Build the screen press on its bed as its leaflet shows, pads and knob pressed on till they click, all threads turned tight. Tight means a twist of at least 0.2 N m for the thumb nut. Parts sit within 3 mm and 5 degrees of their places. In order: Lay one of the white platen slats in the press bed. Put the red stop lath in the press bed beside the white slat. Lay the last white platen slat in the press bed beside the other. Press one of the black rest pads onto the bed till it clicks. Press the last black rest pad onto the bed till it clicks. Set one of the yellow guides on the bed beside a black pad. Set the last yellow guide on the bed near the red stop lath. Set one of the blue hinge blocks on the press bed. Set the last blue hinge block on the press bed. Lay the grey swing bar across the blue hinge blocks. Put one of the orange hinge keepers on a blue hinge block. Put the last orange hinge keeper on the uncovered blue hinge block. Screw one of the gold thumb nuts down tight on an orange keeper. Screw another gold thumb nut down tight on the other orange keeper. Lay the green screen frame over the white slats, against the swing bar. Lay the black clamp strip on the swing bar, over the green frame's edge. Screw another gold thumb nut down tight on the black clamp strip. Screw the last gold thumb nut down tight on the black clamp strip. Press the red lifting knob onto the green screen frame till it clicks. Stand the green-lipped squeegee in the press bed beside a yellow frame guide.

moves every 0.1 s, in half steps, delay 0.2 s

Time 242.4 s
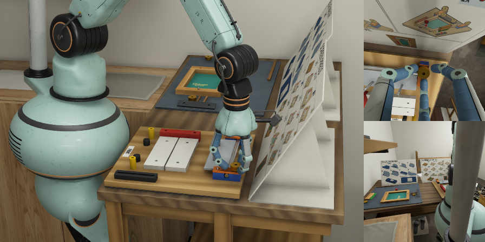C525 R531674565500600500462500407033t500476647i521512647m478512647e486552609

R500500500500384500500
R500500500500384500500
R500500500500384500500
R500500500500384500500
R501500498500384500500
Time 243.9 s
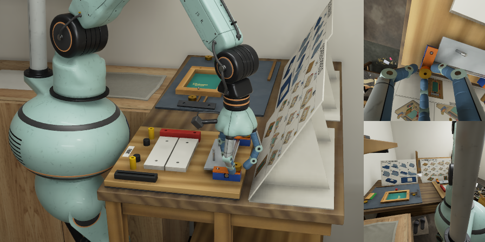C525 R532674565500600500523499597032t500476647i521512647m479512647e486552609

R500500500500392500500
R500500500500434500500
R500500500500476500500
R500500500500496500500
hold
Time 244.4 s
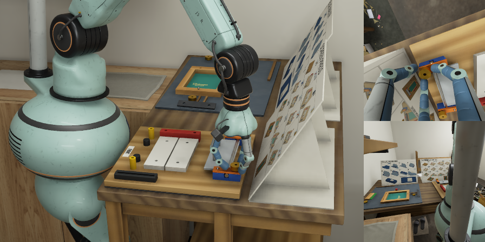C525 R532674565500600501451500587032t500476647i521512647m479512647e486552609

Rt500506500i496497500m505497500
hold
Rt500506500i496497500m505497500
Rt500506500i495497500m501500500
Rt500501499i498499500m501500499
Rt500506497i494497497m509495496
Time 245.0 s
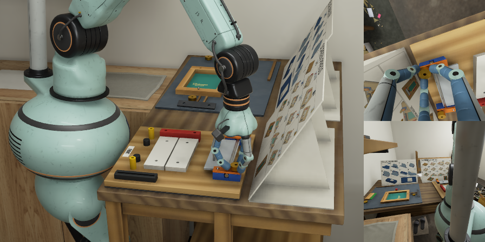C525 R532674565500600501451500587023t500482648i517510647m482510648e486552609

Rt500509495i489494494m514492493
Rt500510495i488493493m515492493
R500500500500508500500
R500498500500550500500i489494494m513493494
R500498500500594500500t500509496
R500500500500614500500t500510496i487494494
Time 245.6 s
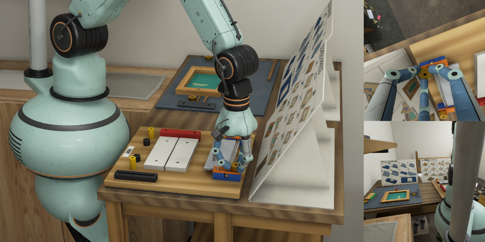C525 R532675565500600501465500594021t500483646i516509646m483510647e486552609

R500498500500616500500t500511495i485493492m514490492
R500498500500618500500t500512494i483493491m515489491
R500500500500618500500t500513494i482492491m516489491
R500498500500618500500
R503498500500620500500
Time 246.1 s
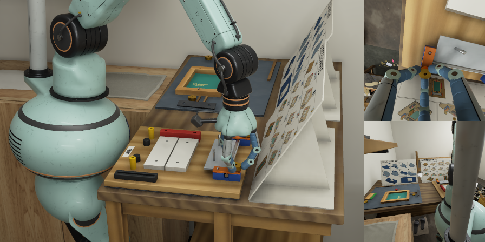C525 R531675565500600500567500574020t500483646i517509646m484509646e486552609

R503500500500616500500
R501498498500618500500
R501498498500618500500
R501500498500618500500
R502500497500618500500
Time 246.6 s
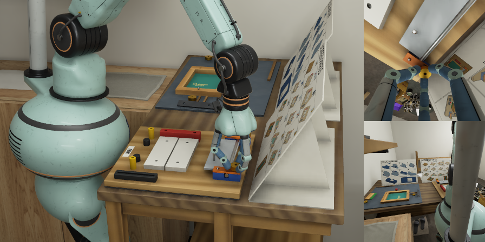C525 R531675565500600500596500472020t500483647i517508646m485509646e486552610

R502498497500620500500
R502498497500618500500
R502500497500618500500i482494490m515491492
R501500496498618499500
R501498496498618499500
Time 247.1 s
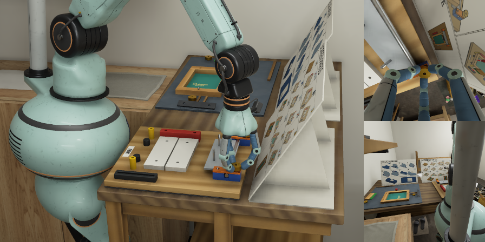C525 R531675566500600501528501404020t500482647i516508646m484508646e486552609

R500498497500618500500
R500500497500620500500
R500500497500618500500i484493491m517493491
R500498497500618500500
R500498497500620500500
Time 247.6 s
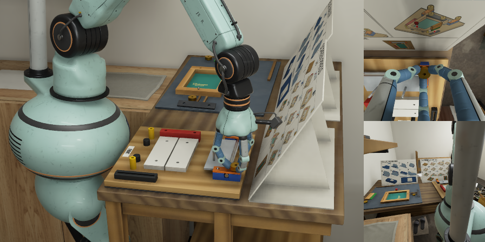C525 R532675566500600501419501441020t500482647i515509646m483507647e486552609

R500500497500618500500
R497500498500618500500
R497498498500612500500i485491492m518492491
R498498499499570502500
hold
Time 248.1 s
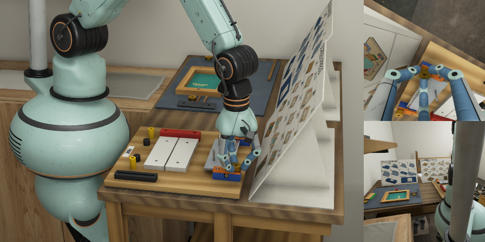C525 R532675565501600501411500545020t500483647i515509646m483508647e486552609

R498500499500504500500
hold
hold
R498498499500490500500t500510495i488493493m513494493
R498498499500474500500t500503498i496498498m505498498
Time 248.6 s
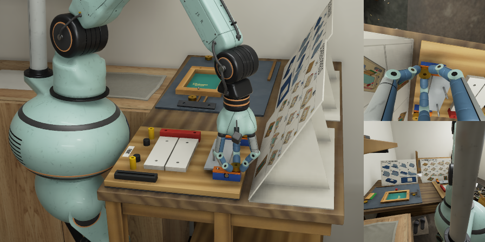C525 R532675565501600501416500555020t500483647i516509646m483509647e486552609

R498500499500436500500t500499500i501500500m499501500
R498500499500402500500t500497500i503501500m498502500
R498500499500386500500t500495500i505502500m497503500
R498500499500384500500t500494500i505503500m498504499
R500500500500384500500t500496500i503502500
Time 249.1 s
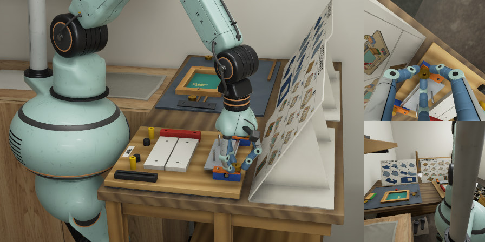C525 R532675565500600501400501491027t500480647i518510646m480510647e486552609

R499500502500384500500m500501500
R499500502500384500500
R500500500498382499500
R500500500498384499500
R500500500500386500500
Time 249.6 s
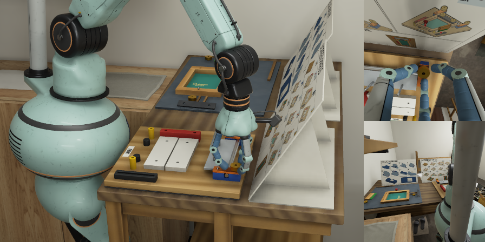C525 R532675565500600500463500407033t500476647i521512646m479512647e486552609

R500500500500384500500
R500500500500384500500
R500500500500384500500
R501500498500384500500
R500500500500384500500
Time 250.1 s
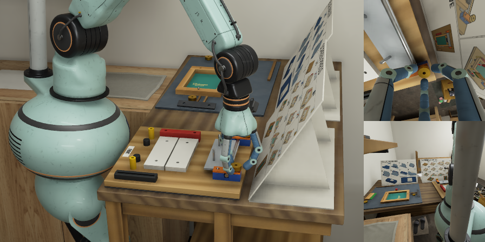C525 R531675565500600500566500425033t500476647i521512646m479512647e486552609

R500500500500384500500
R500500500500384500500
R500500500500386500500
R500500500500384500500
R500500500500384500500
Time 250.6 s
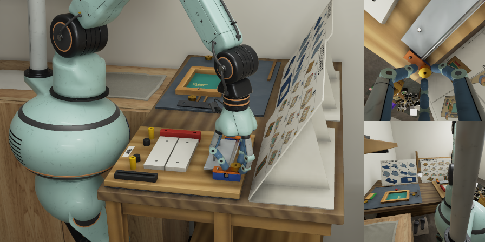C525 R532675565500600501597499524033t500476647i521512646m479512647e486552609

R500500500498384499500
R500500500498384499500
R500500500500384500500
R500500500500382500500
R500500500500384500500
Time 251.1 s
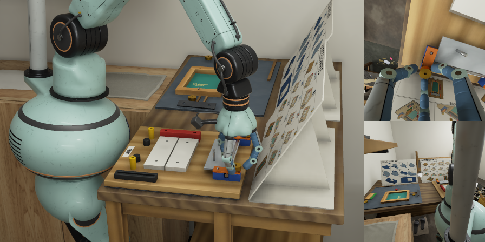C525 R532675565500600501523499597033t500476647i521512646m479512647e486552609

R500500500500394500500
R500500500500432500500
hold
hold
hold
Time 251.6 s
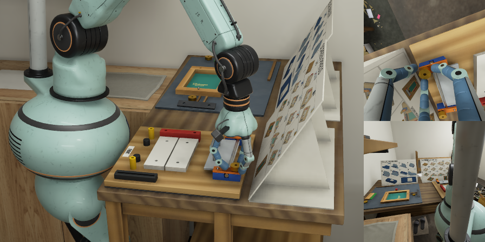C525 R532675565500600501451499587033t500476647i521512646m479512647e486552609

Rt500505500i496498500m505497500
hold
Rt500505500i496498500m505497499
Rt500505500i496498500m501499499
R500500500t500505500i496498500
Rt500501500i500499500m502499499
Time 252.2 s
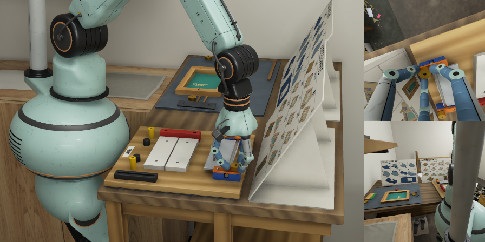C525 R532675565500600501451499587023t500482647i517510647m481511647e486552609

Rt500508496i490493495m514492494
Rt500515491i481489488m522487487
R500500500500524500500t500516491i480488487m523487487
R500500500500570500500m521489488
R498498499500602500500i480489488
R500498500500610500500t500516492i478489487m522488487
R500500500500612500500t500518490i476487484m524486484
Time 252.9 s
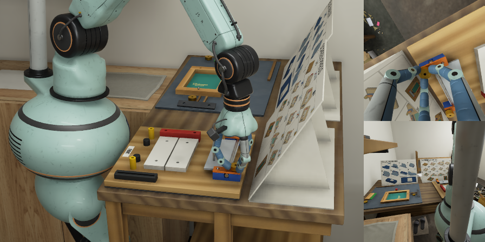C525 R532675565500600501473499596020t500484646i516509646m484509646e486552609

R500498500500614500500t500520489i473486482m526485483
R500498500500612500500t500521488i472485480m527484481
R500498500500610500500
R501498498500612500500
R503498500500612500500
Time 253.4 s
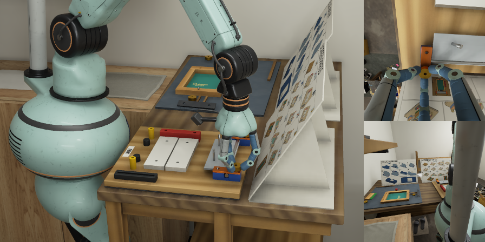C525 R531675565501600500578499562019t500484646i516509646m485509646e486552609

R503498500500612500500
R501498498500610500500
R501498498500612500500
R502498497500614500500i471487480m526486482
R502498497500612500500
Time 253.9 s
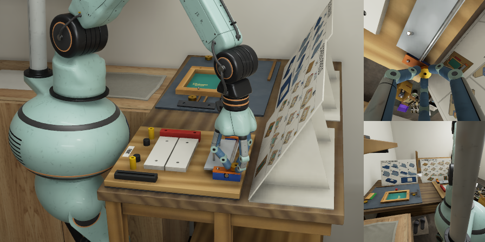C525 R531675565500600500596500473019t500483646i517508646m485508646e486552609

R502498497500610500500
R502498497500612500500
R502498497500614500500
R501498496500612500500
R501498496498610499500
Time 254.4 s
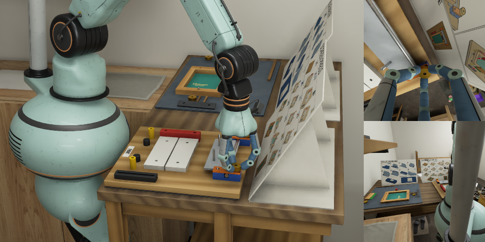C525 R531675566500600501512501401019t500483646i516508646m485508646e486552609

R501498496498588499500
R501498496500542500500
R499498494500512500500t500523487i470491481m524482483
hold
hold
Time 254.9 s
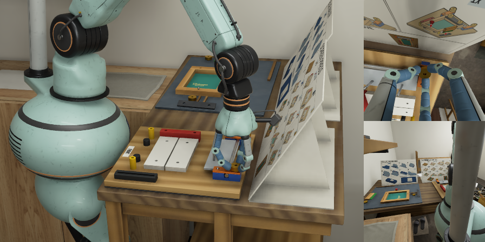C525 R532675566500600501445501417019t500483646i517505645m486511646e486552609

R498498496500538500500i470494482m524480482
R498498496500570500500
R498498496500550500500t501522487i470496482m523478481
R498498496500518500500
Rt501522487i469498482m522476481
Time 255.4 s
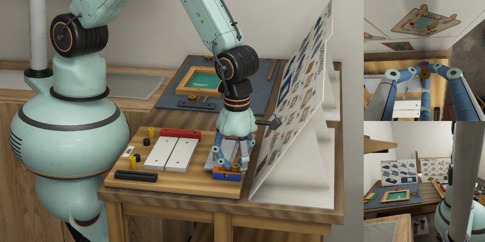C525 R532675566500600501422501438018t500483646i516503645m487513646e486552609

Rt501522487i469499482m521475481
R497498498498504499500
R497498498500524500500t501522487i468500482m521474481
R497498498500542500500
R497498498500532500500
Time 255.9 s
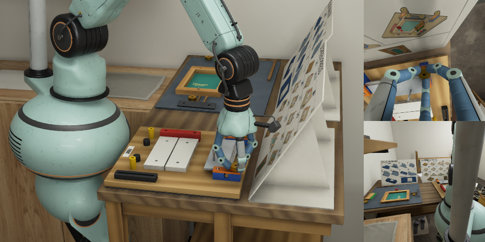C525 R532675565500600501418501443018t500483646i516503645m486512646e486552609

Rt501522487i468501482m521473480
hold
hold
R497498500499510502500
R497498500499518502500t501522488i468502483m521472480
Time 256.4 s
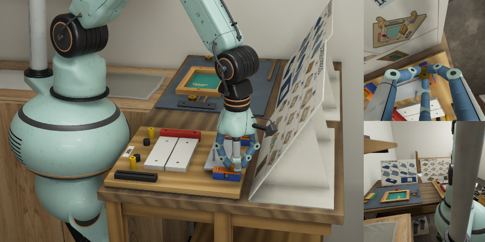C525 R532675565500600501409501458018t500484646i515504645m485512646e486552609

R497498500500514500500
Rt501522488i468503483m521471480
Rt501522488
Rt501522487m521470479
Rt501517491i475500487m519478484
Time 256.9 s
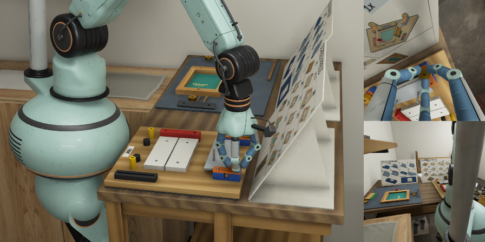C525 R532675565500600501406500466018t500484646i515505645m484511646e486552609

Rt500506498i492499497m507492497
Rt500499500i501500500m500501500
Rt500497500i503502500m498502500
Rt500496500i503503500m496502500
hold
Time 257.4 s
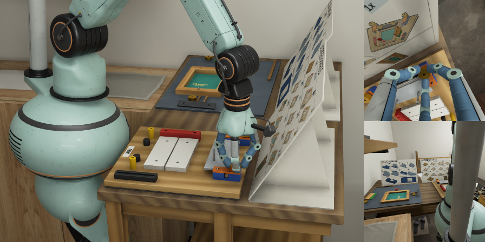C525 R532675565500600501406500466023t500481646i517505646m483513647e486552609

hold
Rt500498500i501503501m499499500
Ri502503501m499499500
Rt500498500i502503501m499499500
Ri501502500
Ri501502500
hold
Rm500499499
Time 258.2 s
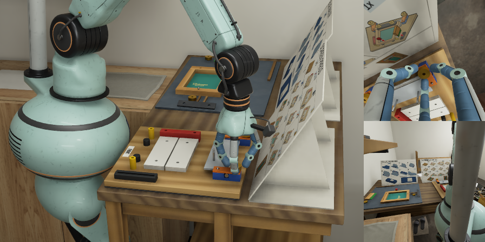C525 R532675565500600501406500467032t500476646i521512646m479512647e486552609

hold
R500498500
R500482500
R499462502
R491442513
R482428529
R471424551
R461426568
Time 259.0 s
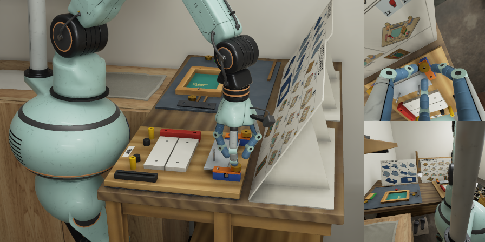C525 R530665567500600501406500467032t500476646i521512646m479512646e481545615

R456426576
R454424578
R458430573
R463442562
R473458545
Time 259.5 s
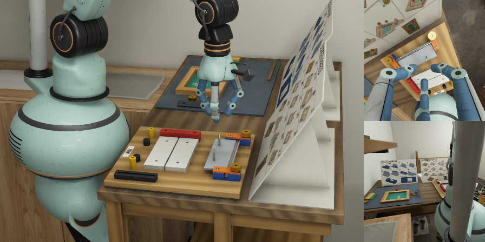C525 R521646584501600500406501466032t500476646i521512646m479512646e467532630

R484472530
R492486514
R499496504499500502500
hold
hold
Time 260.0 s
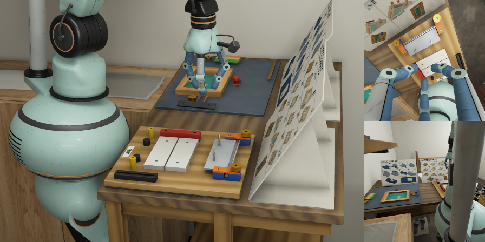C525 R514636595500600500406500466032t500476646i521512646m479512646e456527641

B500500501
B499501510
B497503527
B495506544
B494507555
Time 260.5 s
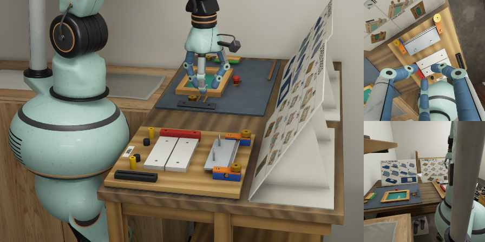C525 R515636597500600500407500464032t500476646i521512646m479512646e456527641

B494507559
B495506555
R501500498 B496505544
B497503526
hold
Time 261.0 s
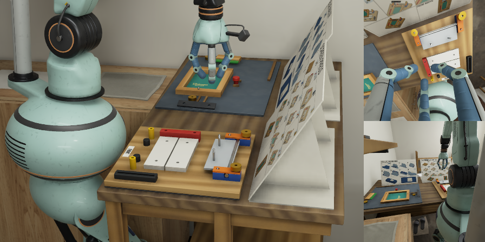C525 R520636616500600500416500446032t500476646i521512646m479512646e453527647

hold
hold
hold
hold
hold
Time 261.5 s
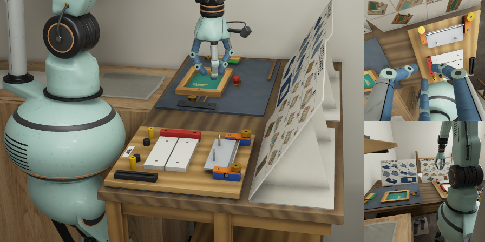C525 R520636618500600500417500444032t500476646i521512646m479512646e452527648

R498508499e500508500
R497522498e500522503
R497536498499500502500e499540504
R498546496e501550506
R500550500e502552504
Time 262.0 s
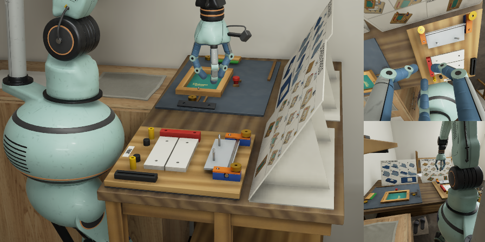C525 R520641618499600499417499444032t500476646i521512646m479512646e453531648

R503542502e498546503
R503538502e498544503
R500538503e495544504
R502538501501500498500e498544503
R502538501e498542503
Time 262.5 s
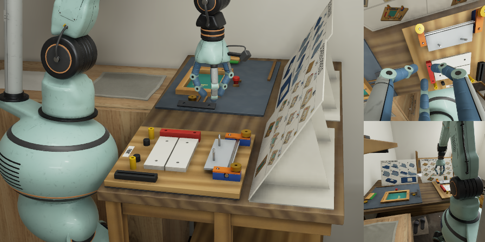C525 R520653618499600499417499444032t500476646i521512646m479512646e453545649

R502538501e499540502
R502532501e498538503
R502518501e495528504
hold
hold
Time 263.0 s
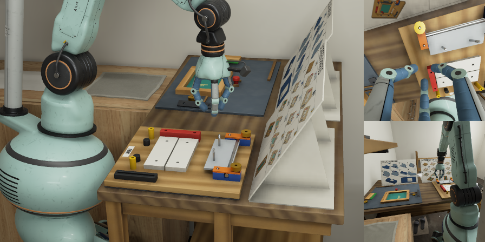C525 R520662618500600499417499444032t500476646i521512646m479512646e452555650

hold
hold
hold
R499490504500494500500t500498500i502501500m498501500
R500480510500484500500
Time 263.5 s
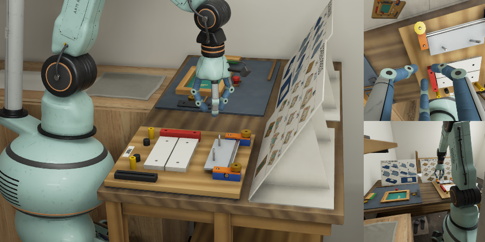C525 R520662618500600499417499444032t500476646i521512646m479512646e452555650

R501486520502470501500t500498500
R504496530502456501500
R505500541500440503500
R505500552500426503500
R505500558503416502500
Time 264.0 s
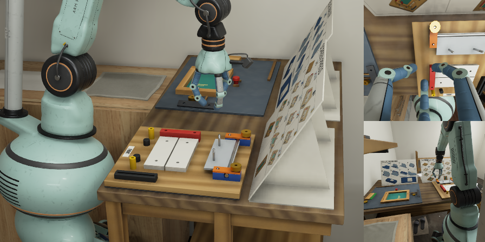C525 R521659625499600500441499419036t500474646i523513646m478513646e450554652

R506500561503412502500
R507500559503412502500
R506500561503412502500
R506502561505410503500
R506500561506410502500
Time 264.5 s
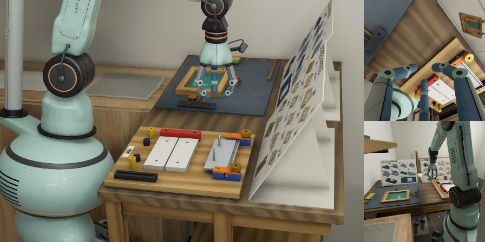C525 R522659640497600500511500401036t500474646i523513646m478513646e449554654

R506500561506410502500
R506500561506410502500
R506502561506410502500
R506502561506410502500
R506500561506412502500
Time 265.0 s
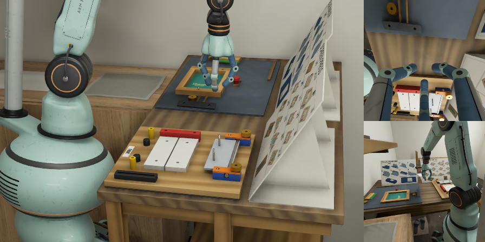C525 R524659657495600500582504444036t500474646i523513646m478513646e450555657

R507500559506412502500
R506500561508410503500
R506500561509410501500
R506500561509410501500
R507500559507412500500
